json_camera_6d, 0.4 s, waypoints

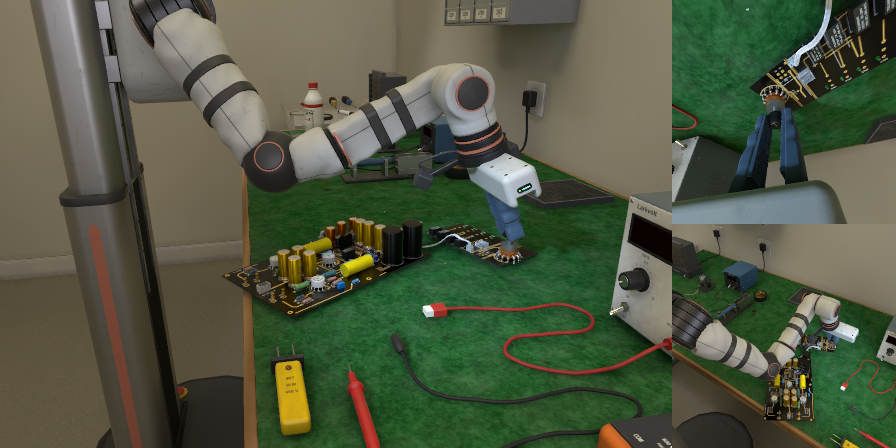R 246 2 767, 39 84 38, -16 -34 93, 17. Camera 328, -3 -94 -35
{"arm": {"position": [0.246, 0.002, 0.767], "rotation": [-0.904, 0.427, -0.003, -0.164, -0.342, 0.925], "gripper": 0.017}}

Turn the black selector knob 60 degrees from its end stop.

{"arm": {"position": [0.245, 0.000, 0.768], "rotation": [-0.904, 0.427, -0.003, -0.165, -0.342, 0.925], "gripper": 0.009}}
